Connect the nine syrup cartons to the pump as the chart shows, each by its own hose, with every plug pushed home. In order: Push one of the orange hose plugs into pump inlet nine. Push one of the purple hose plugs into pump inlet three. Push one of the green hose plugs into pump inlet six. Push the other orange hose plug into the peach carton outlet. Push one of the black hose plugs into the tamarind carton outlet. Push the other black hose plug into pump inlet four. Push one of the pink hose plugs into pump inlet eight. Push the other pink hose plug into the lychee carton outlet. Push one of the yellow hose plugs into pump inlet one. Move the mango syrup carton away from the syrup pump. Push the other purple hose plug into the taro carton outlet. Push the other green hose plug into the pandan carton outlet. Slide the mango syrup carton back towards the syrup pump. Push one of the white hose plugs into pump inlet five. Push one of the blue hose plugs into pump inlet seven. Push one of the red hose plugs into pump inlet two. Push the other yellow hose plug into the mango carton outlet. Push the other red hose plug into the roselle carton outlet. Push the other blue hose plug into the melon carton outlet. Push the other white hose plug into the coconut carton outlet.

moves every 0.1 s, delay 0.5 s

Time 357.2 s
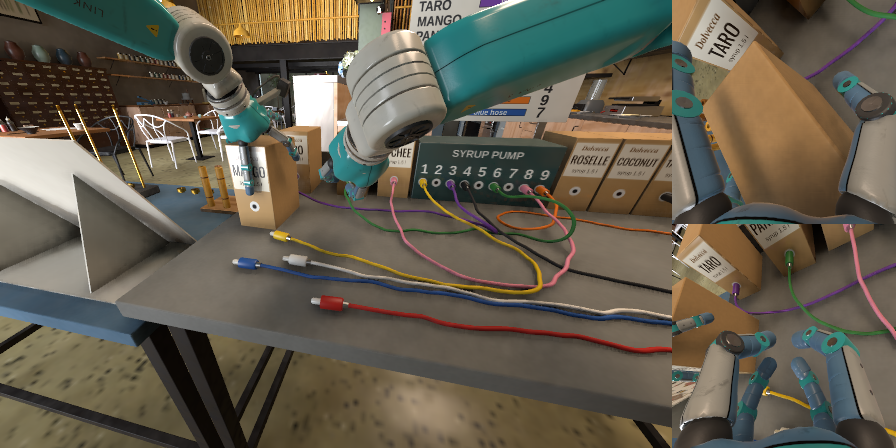C528 R501529356487556582522582448025t500481623i519500623m500519623r480500623e576475312 L460526382517576562596500474112t500563623i593500611m500437623r404500609e414464290 E491528

L495473478e483471490
L494470475e481471488
L494470476
L495473479
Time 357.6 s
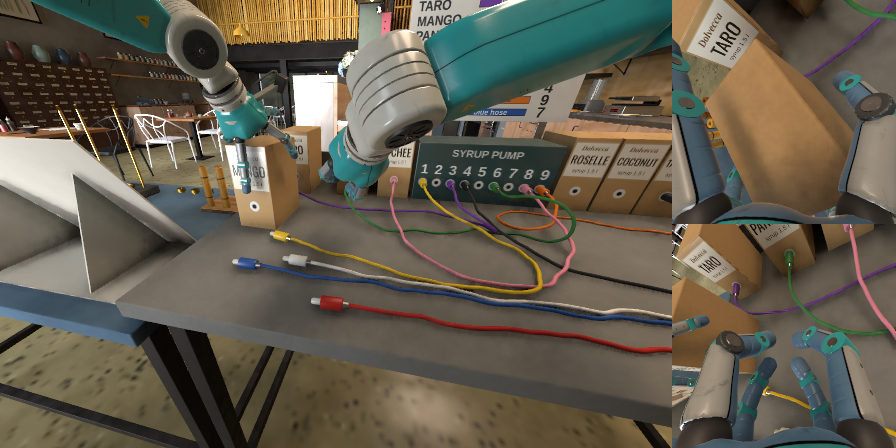C528 R501529356487556582522582448025t500481623i519500623m500519623r480500623e576475311 L459522379517576562597500474112t500563623i596500608m500437623r404500609e410459288 E491528

L497483487
hold
hold
hold
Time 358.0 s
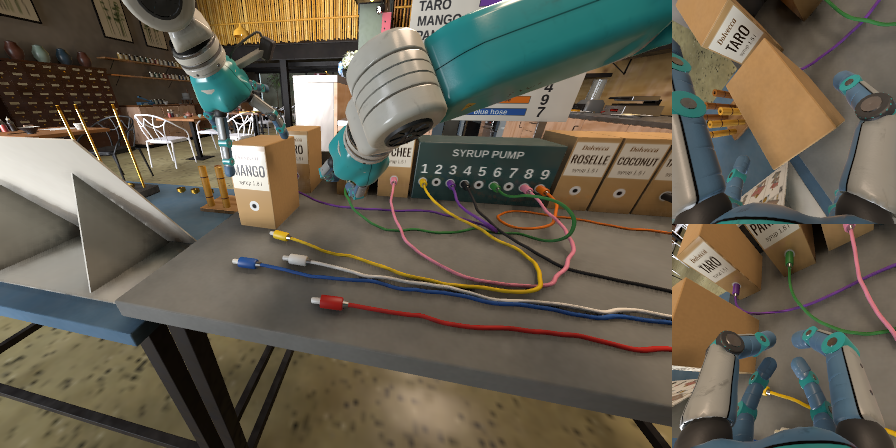C528 R501529356487556582522582448025t500481623i519500623m500519623r480500623e576475312 L457510369517576562597500474112t500563623i596500609m500437623r404500609e403447283 E491528

R499492494500496499500t500496500i504500500m500504500r496500500
R498485490499491497500
R497479486499487495500r497500500
R496476484499484495500
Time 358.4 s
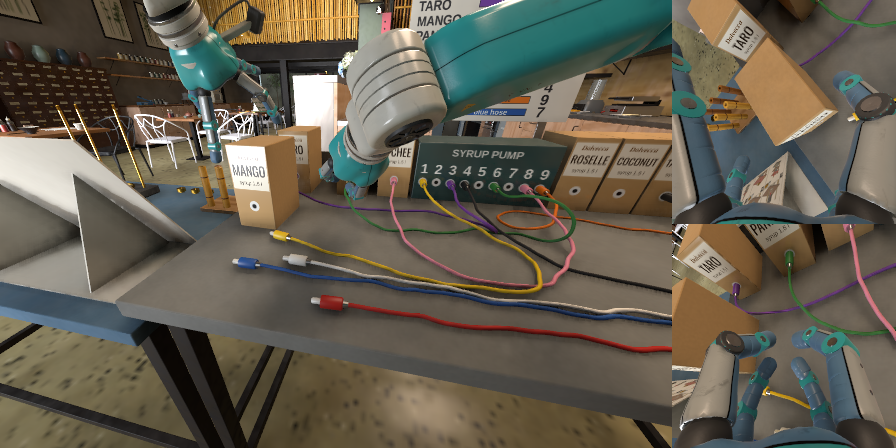C528 R501529356487556582522582448025t500481623i519500623m500519623r480500623e576475312 L456506366517576562596500474112t500563623i596500609m500437623r404500609e400444281 E491528

R496474483498483495500
R496474483498483494500e511473495
R495474482499483494500e510470494
R495474482499483494500e511473493
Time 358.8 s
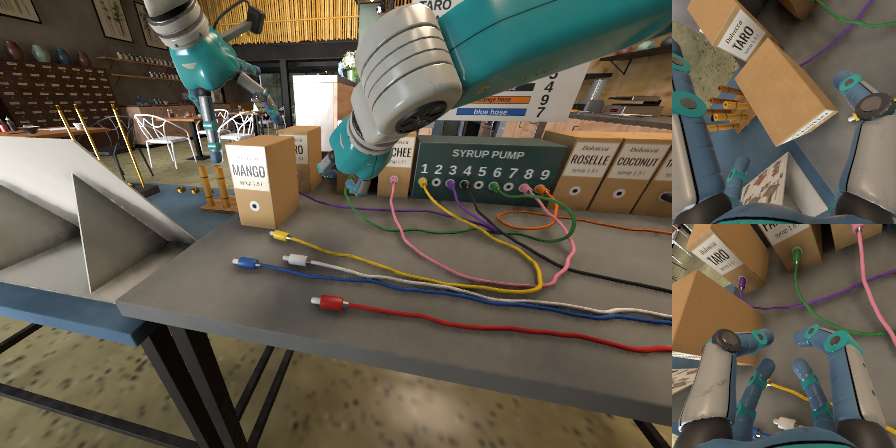C528 R500524352480557579532581450032t500477623i522500623m500522623r477500623e579470311 L456507366517577562596500474112t500563623i596500609m500437623r404500609e400444281 E491528

R496477482498483494500e511476492
R495480480499483494500
R493487477500483494500
R492494475500483494500
